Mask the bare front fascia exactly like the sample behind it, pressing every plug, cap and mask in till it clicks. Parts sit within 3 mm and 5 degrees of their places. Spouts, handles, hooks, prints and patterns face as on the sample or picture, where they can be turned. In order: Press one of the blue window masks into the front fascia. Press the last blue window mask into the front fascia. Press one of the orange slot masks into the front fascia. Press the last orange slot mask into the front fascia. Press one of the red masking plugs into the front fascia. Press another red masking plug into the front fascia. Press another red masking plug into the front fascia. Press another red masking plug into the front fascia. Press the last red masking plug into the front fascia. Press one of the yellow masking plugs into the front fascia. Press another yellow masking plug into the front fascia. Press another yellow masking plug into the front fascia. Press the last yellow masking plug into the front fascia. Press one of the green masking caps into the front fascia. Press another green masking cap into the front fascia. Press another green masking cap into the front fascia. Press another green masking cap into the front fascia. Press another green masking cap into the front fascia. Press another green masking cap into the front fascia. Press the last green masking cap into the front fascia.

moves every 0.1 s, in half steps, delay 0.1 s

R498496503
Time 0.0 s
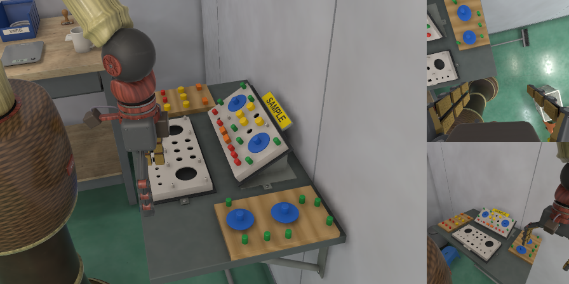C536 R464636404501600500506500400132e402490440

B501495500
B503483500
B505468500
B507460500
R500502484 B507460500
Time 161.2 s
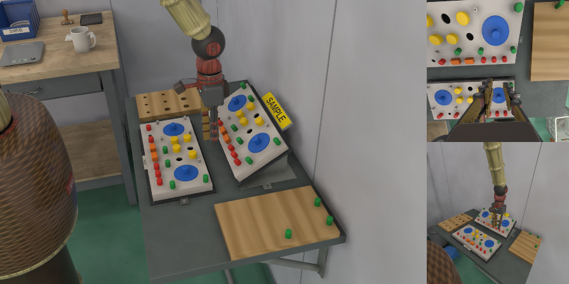C536 R494671493500600500523500403026e433516475

R591496447
R591496447
R591498447
R592500448
R591504447
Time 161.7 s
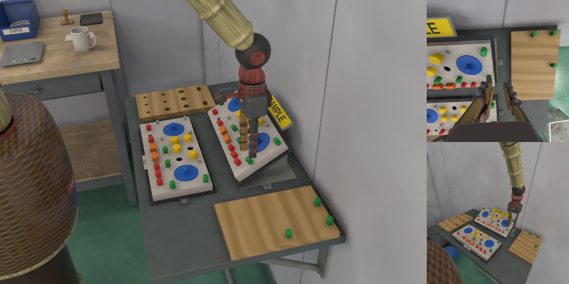C536 R519671479499600500523500403026e445525466

R591508447
R589514448
R589520448501502498500
R585530450
R583540451
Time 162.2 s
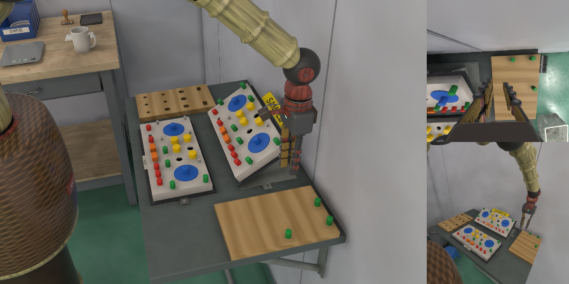C536 R545676465499600500522501402026e458542459

R569548458
R549550470
R529546482
R500488500499500504500
hold
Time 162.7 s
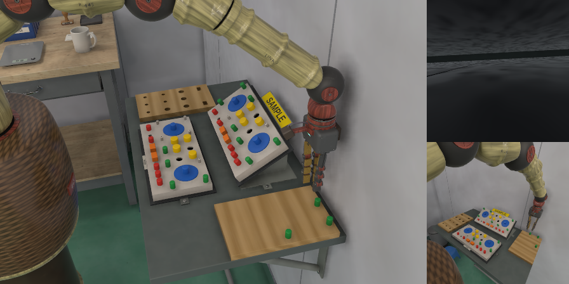C536 R556682459501600501522501403026e464557454

hold
hold
hold
R496498499501500493500
R497502498501500486500
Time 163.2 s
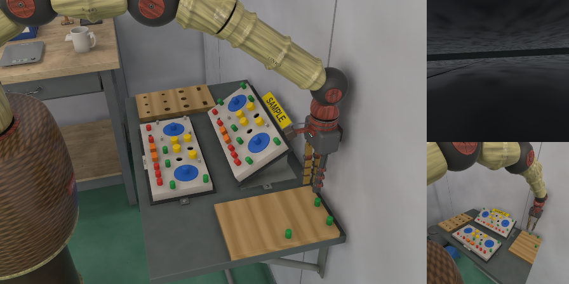C536 R556683458500600501523501403026e465560454

R501508493502500481500
R507514491505502481500
R510522490504500485500
R511522493502500491500
R507518495501500496500
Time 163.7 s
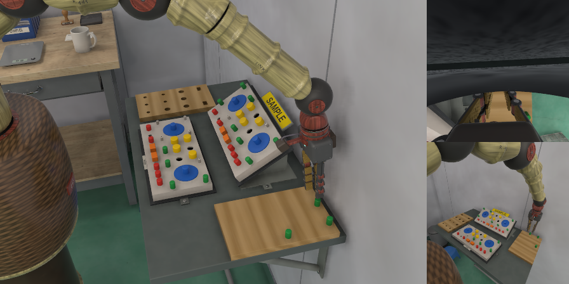C536 R558688457514599503522500403026e463556453

R502512497
hold
hold
hold
hold
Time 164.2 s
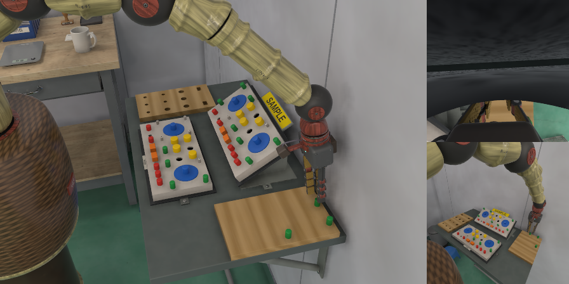C536 R559690457515599503522500402026e464559452

R498514499
R501530498
R498528499
R498512499
hold
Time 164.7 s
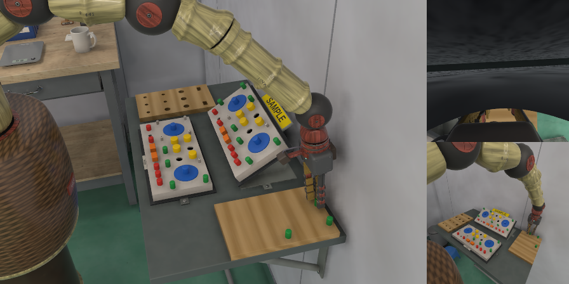C536 R560696457515599503522500402026e465563452

R494498498
hold
R498496499501500498474
hold
hold
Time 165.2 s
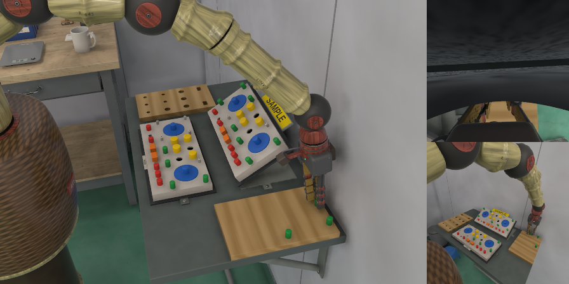C536 R559696457516599504522500402026e464563452

hold
hold
hold
hold
hold
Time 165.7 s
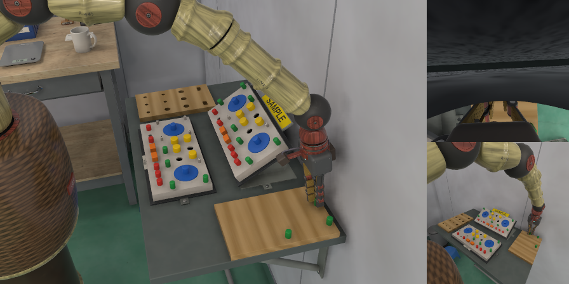C536 R559696457516599504522500402014e464563452

hold
hold
R497494498
R497480498
R498460499
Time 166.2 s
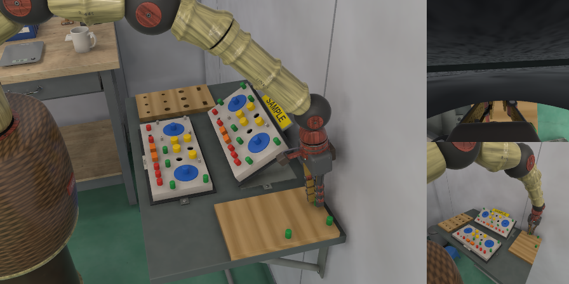C536 R559696457516599504522500403013e464563452

R498440499
R493428502
R483418512499494502500
R468416528500490503500
R448426546502488501500
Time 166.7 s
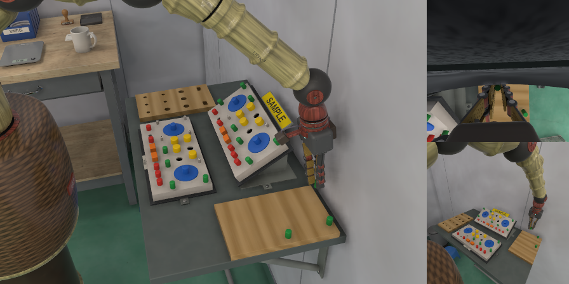C536 R557678458516599504525500403013e461550453

R434440557500488500500
R426454564499488502500
R423464569500488503500
R421476570500488503500
R423482569502490501500
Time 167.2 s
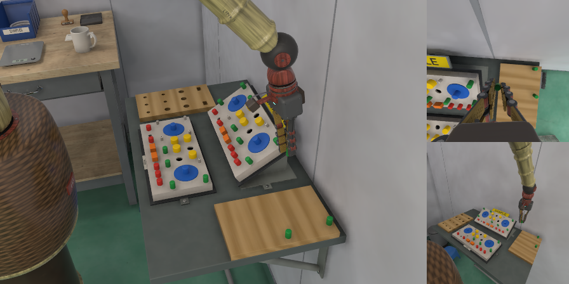C536 R539665475516599505535499406013e450530460

R420488569502490501500
R419492571502488501500
R419494571502488501500
R420496569500488503500
R420498569500488503500
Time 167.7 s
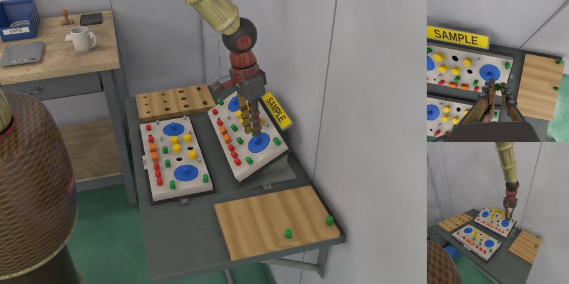C536 R518664495515599507545500411013e439519470

R421500570502488501500
R421502570502488501500
R420506569502488501500
R421514568502488501500
R423518569502488501500
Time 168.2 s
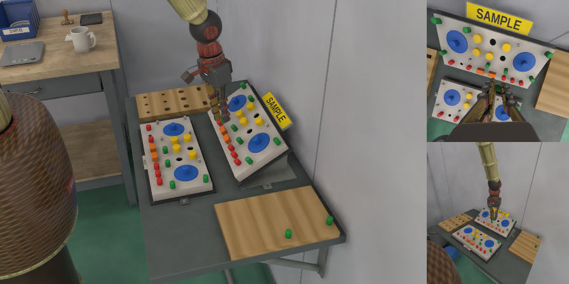C536 R497665515513599508555500416013e430514481

R424526567500490500500
R425532566500490500500
R429544561502488501500
R434552555503488500500
R449554541503488500500
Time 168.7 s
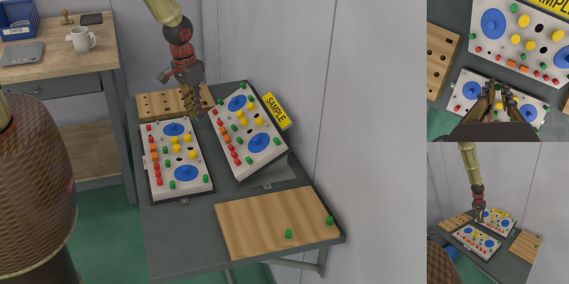C536 R477676533512599509563499422013e423517493

R466552527502488501500
R482542514502492501500
R492530504
R496514499
hold
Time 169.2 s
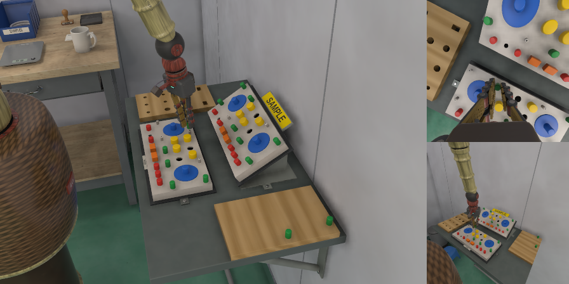C536 R471688539511599510568500427013e424526501

hold
hold
R500502497
R500506497
R498514496
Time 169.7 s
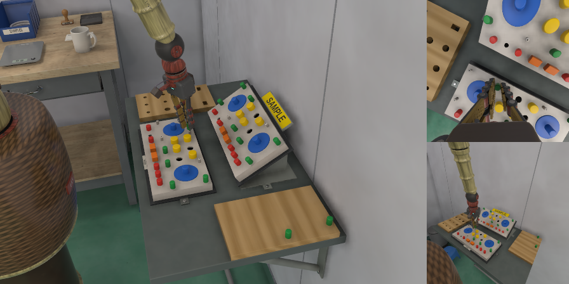C536 R471689539511599511568500427013e425527501

R497522498
R497532498
R498532499
R498522499
R498520499
